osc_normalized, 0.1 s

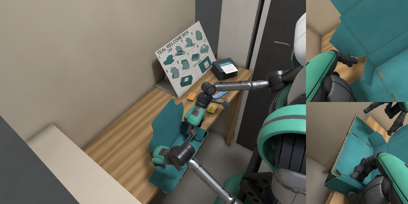R 389 -6 38, 4 4 -100, 13 99 5, 25, tips 15 28 123, 24 67 124, 5 69 125, -10 41 61, -22 40 55. L 411 223 83, 0 -9 -100, -100 3 0, 96, tips 15 12 123, 23 -104 125, 6 -106 125, -10 -40 66, -21 -39 60. Base. Camera 108 590 910, 47 -54 -70, -82 -55 -13

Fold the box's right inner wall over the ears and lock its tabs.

[0.000, 0.000, 0.000, 0.000, 0.000, 0.000, 0.78, 0.000, 0.000, 0.000, 0.000, 0.000, 0.000, 0.000, 0.000, 0.000, 0.000, 0.000, 0.000, 0.000, 0.000, 0.000, -0.013, -0.026, 0.002, 0.034, -0.002, 0.009, -1.00, 0.000, 0.000, 0.000, 0.000, 0.000, 0.000, 0.000, 0.000, 0.000, 0.000, 0.000, 0.000, 0.000, 0.000, 0.000, 0.000, 0.000, 0.000]
